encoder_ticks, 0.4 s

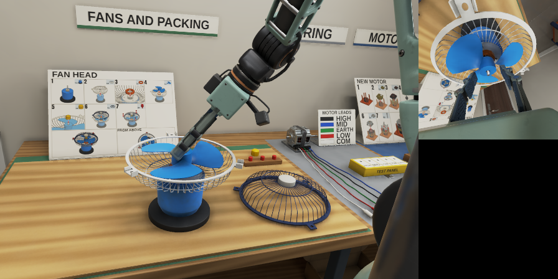R joints -29 15 -22 122 61 44 -109, 460 226 192, 17 57 -80, -96 30 0, 66. Torso joints 329. Base. Camera -163 246 447, 93 -11 -36, -9 -99 7
1714,2218,1801,3436,2741,2554,804,66,329,0,0,2048

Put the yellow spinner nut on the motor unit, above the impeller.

1707,2191,1791,3414,2692,2574,867,66,329,0,0,2048
